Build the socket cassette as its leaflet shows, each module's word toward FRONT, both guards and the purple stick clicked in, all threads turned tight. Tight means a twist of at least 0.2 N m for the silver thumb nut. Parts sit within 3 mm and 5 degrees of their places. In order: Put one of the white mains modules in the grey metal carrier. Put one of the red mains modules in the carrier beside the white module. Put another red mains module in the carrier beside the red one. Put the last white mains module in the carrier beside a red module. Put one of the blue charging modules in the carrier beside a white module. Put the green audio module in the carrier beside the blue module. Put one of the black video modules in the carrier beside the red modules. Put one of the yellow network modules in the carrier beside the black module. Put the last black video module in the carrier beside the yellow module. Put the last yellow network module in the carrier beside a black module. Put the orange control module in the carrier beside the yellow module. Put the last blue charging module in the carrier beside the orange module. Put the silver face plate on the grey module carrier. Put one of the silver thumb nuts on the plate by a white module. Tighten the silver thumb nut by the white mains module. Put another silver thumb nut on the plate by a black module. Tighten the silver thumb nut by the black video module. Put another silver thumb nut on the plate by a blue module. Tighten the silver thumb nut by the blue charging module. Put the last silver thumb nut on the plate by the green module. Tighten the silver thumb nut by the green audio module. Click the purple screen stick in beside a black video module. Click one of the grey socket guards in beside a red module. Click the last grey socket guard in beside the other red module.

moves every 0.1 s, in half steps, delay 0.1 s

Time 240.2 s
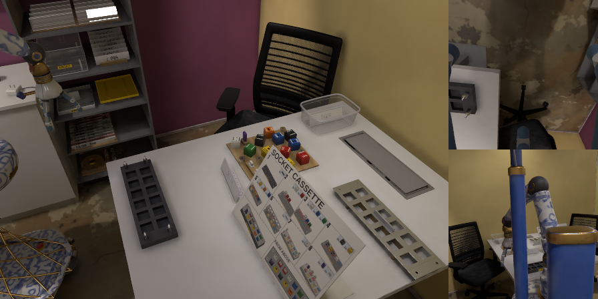C540 R337683520499600500500500600142t500418647i571541647m429541647e287573478

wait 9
R500500498
R504500484500502500500
R507500466500504498500
R511500440500508498500
R515500416498512498500
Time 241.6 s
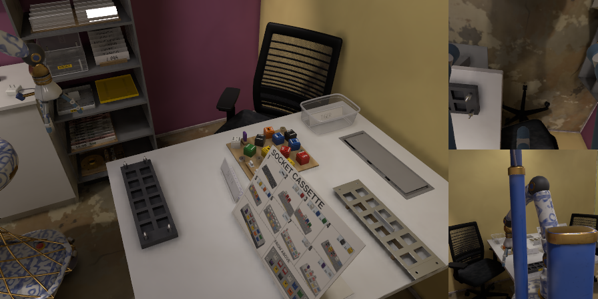C540 R338684515500600500502500600142t500418647i571541647m429541647e285572475

R520500392498514496500
R522500376496516496500
R520500372496518496500
R520500370496518496500
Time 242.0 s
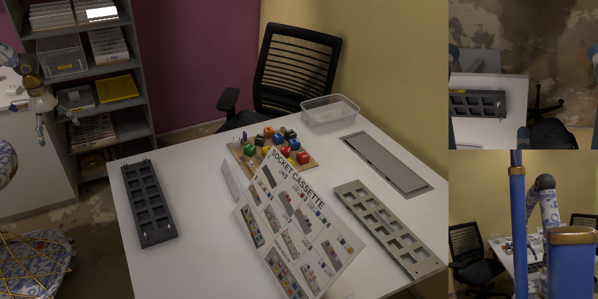C540 R342684492502600499513501599142t500418647i571541647m429541647e281570468

R518500368496518494500
R516500366496518494500
R514502366496518496500
R514502368496518496500
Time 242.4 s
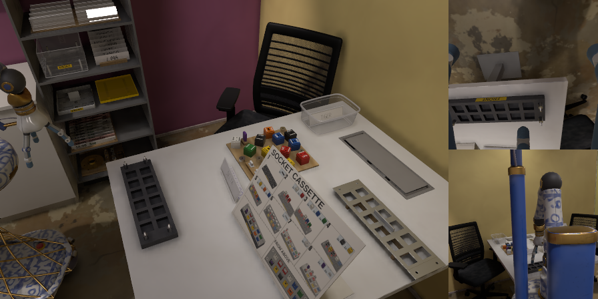C540 R346684464506600497526501597142t500418647i571541647m429541647e279569463

R512500368498518494500
R510500366498516494500
R508500366496516496500
R508502368496518496500
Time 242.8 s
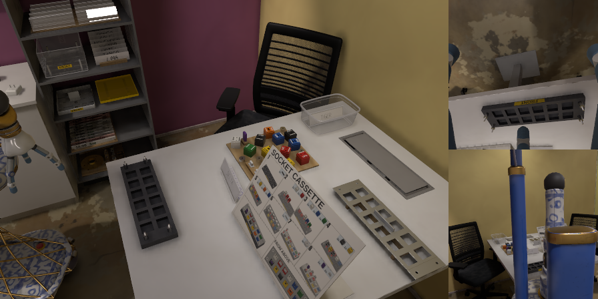C540 R348684436509600496538500593142t500418647i571541647m429541647e283570458

R506502366496518494500
R506500366498518494500
R504500366498518494500
R502502368498518494500
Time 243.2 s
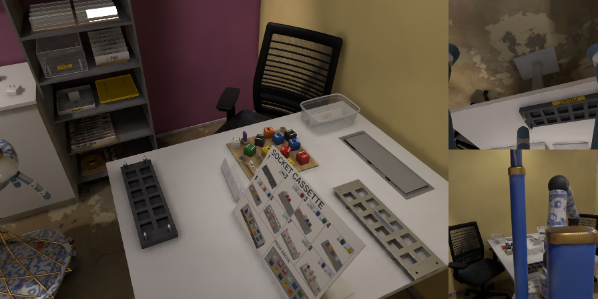C540 R349684408512599495550499587142t500418647i571541647m429541647e292574451

R502500366498518494500
R502500366498516494500
R502502366498516494500
R500502370498518494500e537540437
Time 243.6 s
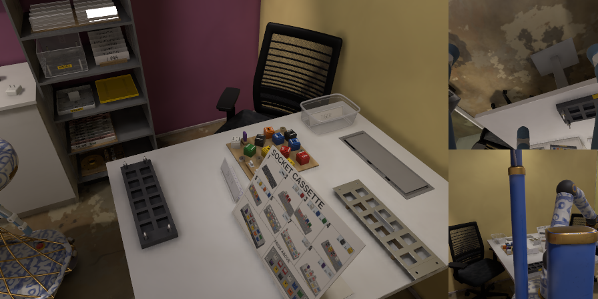C540 R349685379515599493560497580142t500418647i571541647m429541647e300580438

R500500380498516494500
R500500400498512494500
R499500426498510496500
R499502452498508496500
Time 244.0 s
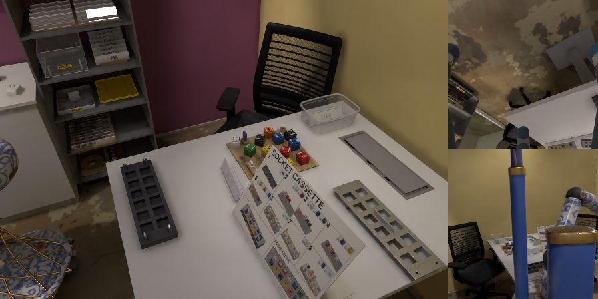C540 R349685356517598491568495573142t500418647i571541647m429541647e305588426

R502500478
hold
R502500500
hold
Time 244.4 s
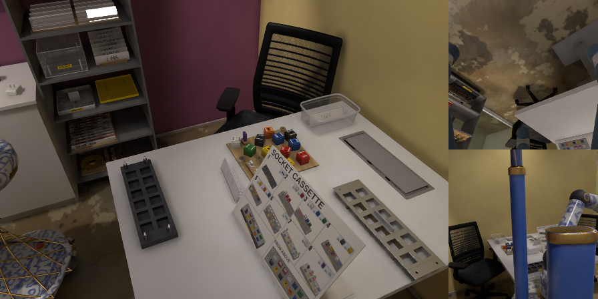C540 R349685351518598490570494572142t500418647i571541647m429541647e305589424

hold
hold
B501501500
B504505499
B509510499
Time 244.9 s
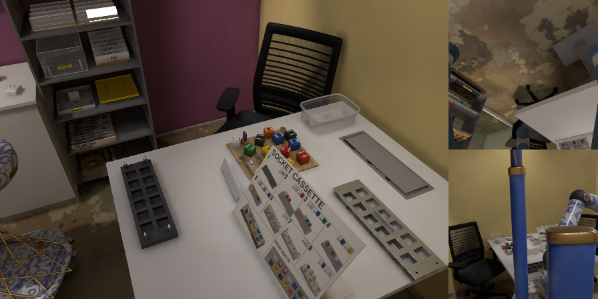C540 R349685351518598490570494572142t500418647i571541647m429541647e306589425

B514515498
B519519498
B524524497
B528529496
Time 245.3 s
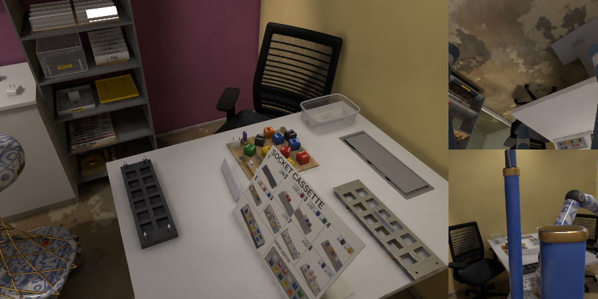C540 R355685358518598490570494571142t500418647i571541647m429541647e313589433

B532533495
B535537495
B540541495
B542543495
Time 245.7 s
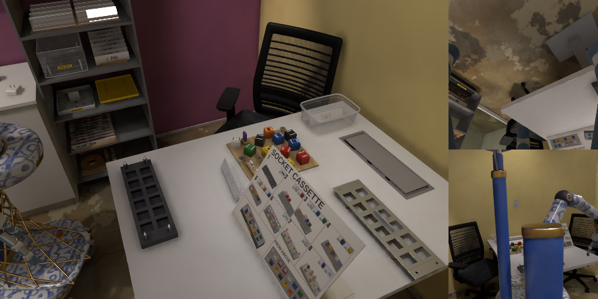C540 R368685371518598489571494570142t500418647i571541647m429541647e328589447

B544546494
B545547494
B548549494
B548550494
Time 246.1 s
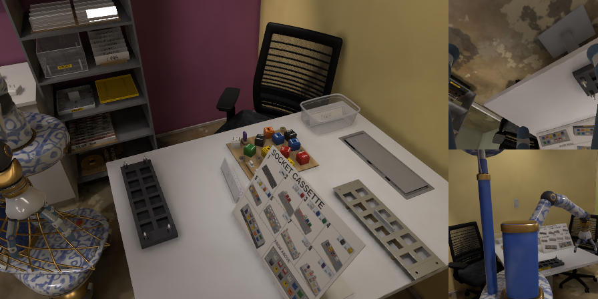C540 R386685389518598489572495569142t500418647i571541647m429541647e347589466

B549551493
B549550493
B547549494
B547549494
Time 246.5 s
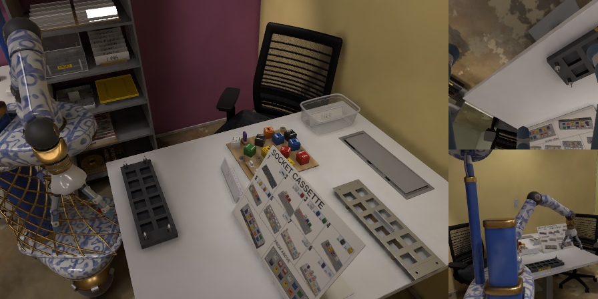C540 R405685407518598489574495567142t500418647i571541647m429541647e368589485

B545546494
B543544494
B539541495
B537538495
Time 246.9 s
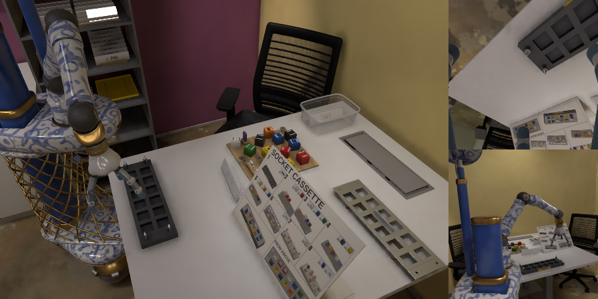C540 R423685424517598488575495566142t500418647i571541647m429541647e387589502

B532533496
B528530496
B524526496
B521521497
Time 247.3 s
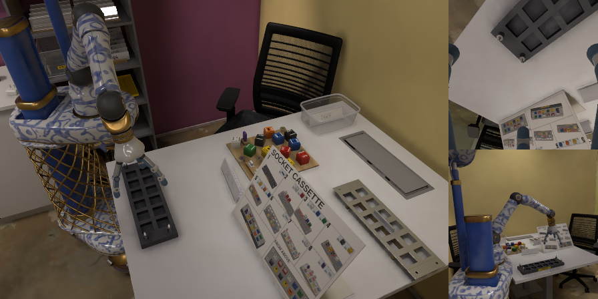C540 R436685436517598488576495565142t500418647i571541647m429541647e399589514

B515515498
B510511499
B506506499
B504502500
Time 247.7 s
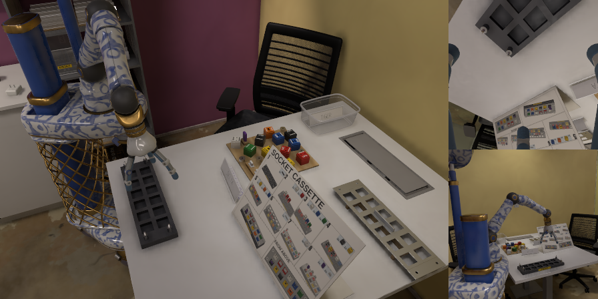C540 R442685441517598488576495565142t500418647i571541647m429541647e405589518

B507503499
B514506497
B521508496
B527510495
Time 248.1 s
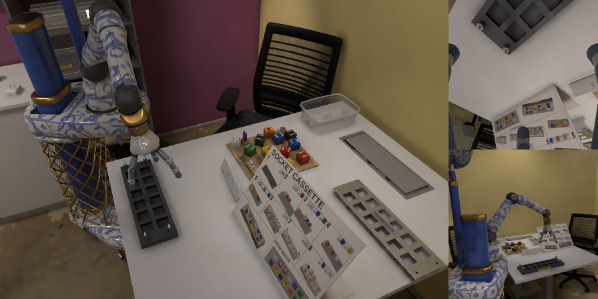C540 R445685442517598488576494564142t500418647i571541647m429541647e410589519

B533513493
B538515492
B542516492
B544517491
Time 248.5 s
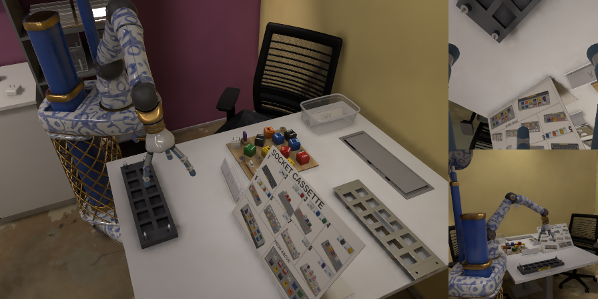C540 R458685444517598488578495563142t500418647i571541647m429541647e425589522

B545518491
B545518491
B543516492
B540515492
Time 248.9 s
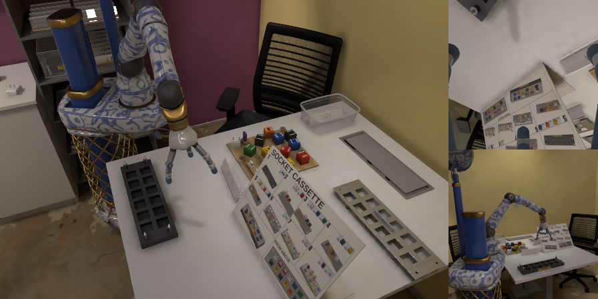C540 R475685447517598487579495561142t500418647i571541647m429541647e444589526

B536514493
B531512494
B525510495
B518508496
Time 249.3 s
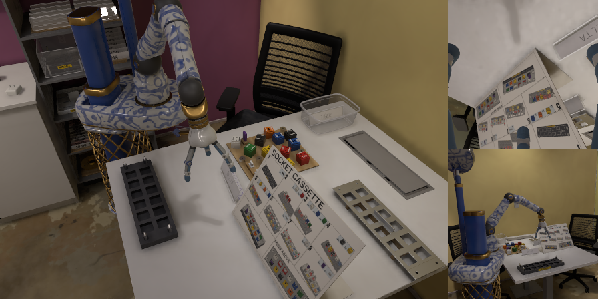C540 R488685449516598487580495559142t500418647i571541647m429541647e457589528

B511505498
hold
hold
hold
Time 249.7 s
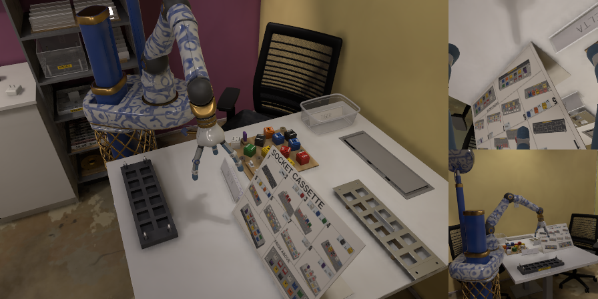C540 R491685449516598487581495559142t500418647i571541647m429541647e460589529

hold
R503504514t500501500i499500500m501500500
R506510529500500502500t500507500i494497500m506497500
R510516555503500504500t500512500i490494500m510494500
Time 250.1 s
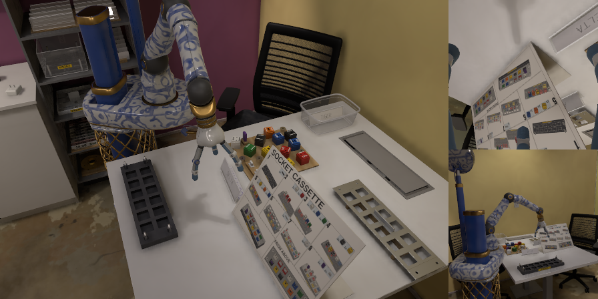C540 R491686451516598487581495559142t500419647i570541647m430541647e460588531

R516524576503498504500t500511500i490494500m510494500
R521530598505498505500t500509499i491495499m509495499
R523534610505498507500t500506500i491495500m509495500
R524538618505498507500t500505500i491494500m509494500
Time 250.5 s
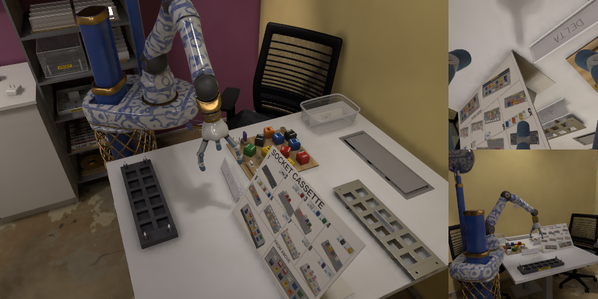C540 R495691469513599489580496559117t500433647i558533647m442533647e461583540

R523538620505498507500t500505500i490494500m510494500
R523538620507498507500t500507500i490494500m510494500
R524538618507498507500t500508500i490494500m510494500e519494545
R524538618507498507500t500508500i490494500m510494500e523498547
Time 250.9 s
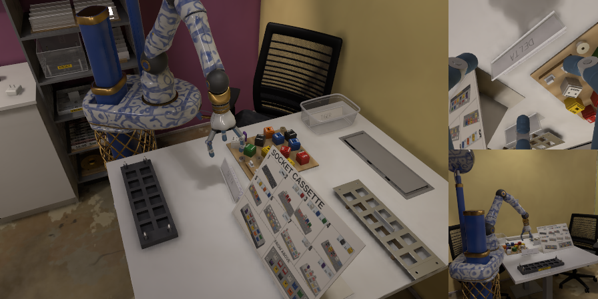C540 R499699494508599493580498560095t500440647i546527647m454527647e464580550

R524536616505498507500t500508500i490494500m510494500
R524538618505498507500t500508500i490494500m510494500
R524538616507498505500t500509500i495498500m505498500
R520540606507498505500t500510500i495498500m505498500
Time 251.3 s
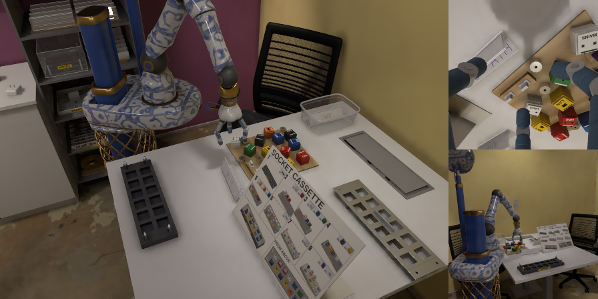C540 R505708519503600496579500561071t500450647i535520647m465520647e469581560

R518542594505498505500t500512500i496498500m504498500
R515542570505498503500t500503500i495497499m505497499
R509538547t500513497i481489494m519489494
R505530526502500502500t500504500i500499500m500499500
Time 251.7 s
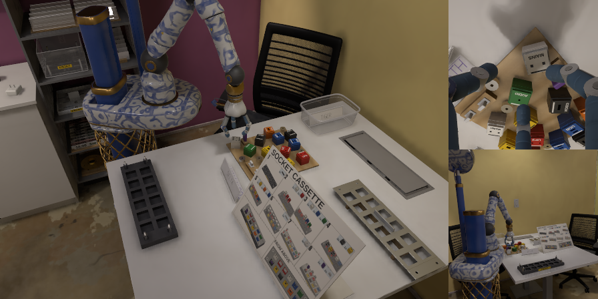C540 R508717537500600499578500562057t500460647i530518646m470518646e475584564

R502520510t500510498i492495497m508495497
R500510502t500498501i509505502m491505502
Rt500498501
Rm493504502
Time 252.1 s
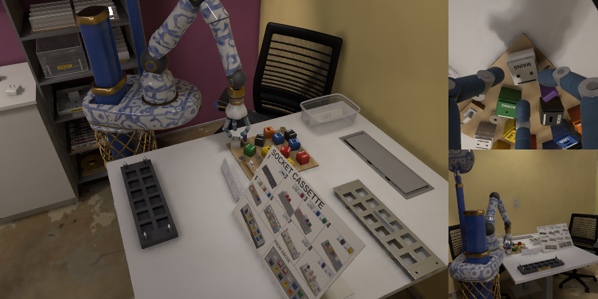C540 R508721540500600500578501562045t500467646i525514645m475514645e477586564

hold
hold
R500506498
R498516498
